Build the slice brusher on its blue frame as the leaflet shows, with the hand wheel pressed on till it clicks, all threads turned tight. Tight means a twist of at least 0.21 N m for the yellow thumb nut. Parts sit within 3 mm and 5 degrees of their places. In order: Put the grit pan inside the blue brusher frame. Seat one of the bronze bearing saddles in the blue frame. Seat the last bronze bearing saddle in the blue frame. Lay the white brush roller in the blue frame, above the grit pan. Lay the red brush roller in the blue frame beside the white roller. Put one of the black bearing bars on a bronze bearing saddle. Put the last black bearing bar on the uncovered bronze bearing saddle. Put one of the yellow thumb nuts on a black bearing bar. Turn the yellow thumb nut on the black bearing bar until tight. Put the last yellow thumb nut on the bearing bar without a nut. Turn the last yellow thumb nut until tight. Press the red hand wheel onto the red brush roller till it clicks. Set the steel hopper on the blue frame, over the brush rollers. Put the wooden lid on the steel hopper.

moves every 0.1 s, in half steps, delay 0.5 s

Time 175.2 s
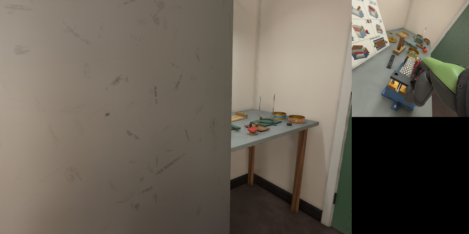C514 R494575504495598517588496547010t518530606i517564608m506545563r490543556e502542416

R498506499
R500508500
R500510500
R500510500500500500500
R498510499
R499508498
R500508500
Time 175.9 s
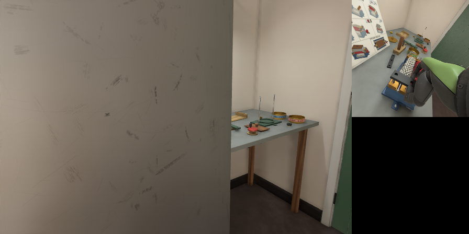C514 R494576504495598517588497547010t518530606i517564608m506545563r490543556e502543415

R500510500
R498510501501500502500
R499510498
R499510498
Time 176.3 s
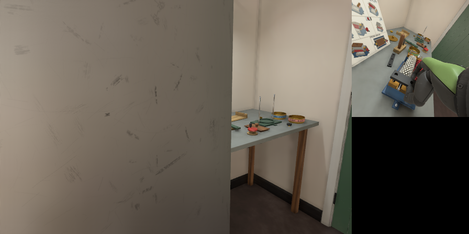C514 R494578504495598516588497548010t518530606i517564608m506545563r490543556e501543415

R499510498
hold
hold
hold
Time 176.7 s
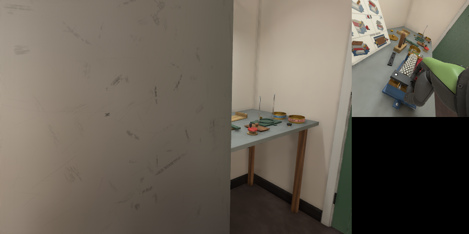C514 R494581504494598517588497548010t518530606i517564608m506545563r490543556e501544415

hold
hold
hold
R498496499
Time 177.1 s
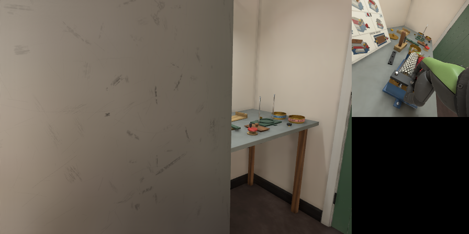C514 R494583504494598517588497547010t518530606i517564608m506545563r490543556e501545414

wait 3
R498500499t500504499i501497499
Rt500499500i500499500
R497498497t500498500i500501500
R495496497t500497500i500503500
Rt500496500i500503499
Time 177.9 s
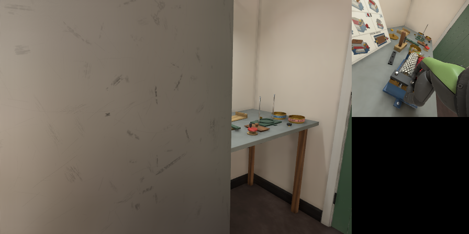C514 R494583504494598517588498547010t518530606i517564608m506545563r490543556e501545414

R498496499i499503499
R500488500m500499503r500499502
R502480499i500501500m500499506r500499505
R502472499499502498500t499499500m500499507r500497506
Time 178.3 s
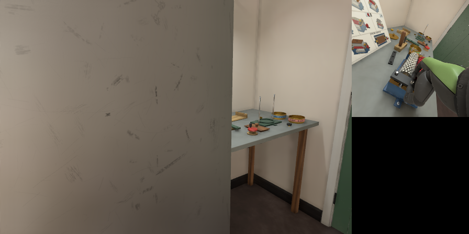C514 R493583504494598517588498548011t518529606i517566609m506545563r490543556e501545414

R502470499m500500506r500498506
R502478501m500500505r500499505
hold
hold
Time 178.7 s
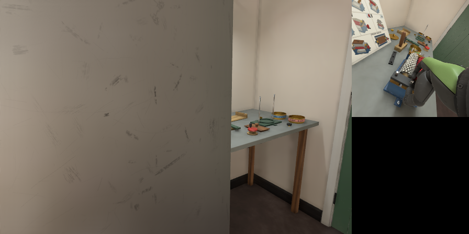C514 R493581504494598517588498548017t518525606i517569608m506544565r490542557e501544414

Rm500500501r500500501
hold
hold
R490482503499494498500
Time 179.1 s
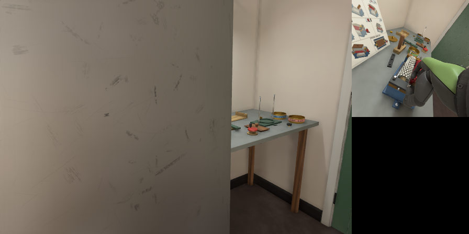C514 R493576504494598517588497547017t517524606i517569608m506543572r490540564e501543415

R479468506499486498500
R461462509499476498500
R447468512499468498500
R440468514499464498500
R440470514499464496500
